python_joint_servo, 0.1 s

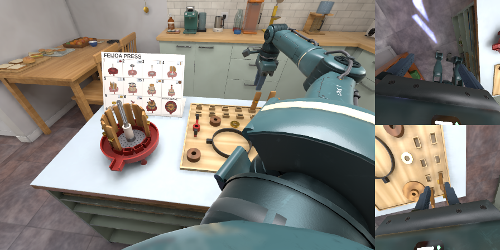R joints 101 93 -92 50 83 -91 -78, 268 -775 175, 5 -8 -100, 56 -82 9, 35. L joints 133 48 -109 102 -60 98 -128, 413 225 341, 0 0 -100, 0 -100 0, 110. Torso joints 375. Base. Head -50 41. Camera 84 -64 511, 49 -58 -66, -76 -65 0
right.servo_j([1.763, 1.624, -1.607, 0.875, 1.443, -1.591, -1.357])
right.gripper.move(0.035)
left.servo_j([2.326, 0.837, -1.903, 1.786, -1.041, 1.711, -2.239])
left.gripper.move(0.110)
torso.move(0.375)
base.move(0.000, 0.000, 0.000)
head.move(-0.869, 0.717)

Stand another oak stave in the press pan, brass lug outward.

right.servo_j([1.735, 1.609, -1.632, 0.822, 1.476, -1.547, -1.386])
right.gripper.move(0.037)
head.move(-0.867, 0.717)
